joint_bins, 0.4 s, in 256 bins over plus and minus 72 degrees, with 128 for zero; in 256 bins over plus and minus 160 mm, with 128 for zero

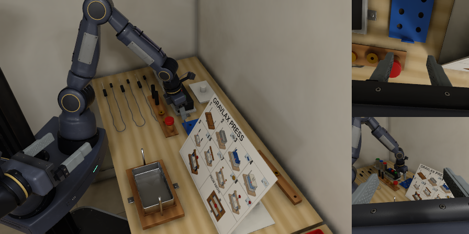R joints -16 -6 -33 102 62 94 66, 357 -174 497, 14 99 -7, 97 -13 19, 110. L joints 15 15 -10 114 -30 35 42, 398 395 128, 15 11 -98, 71 -71 3, 56. Torso joints 579. Base. Camera 774 -526 993, -30 68 -67, 93 36 -5

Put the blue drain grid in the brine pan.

128 128 128 128 128 128 128 255 129 130 128 128 125 126 123 129 128 128 128 128
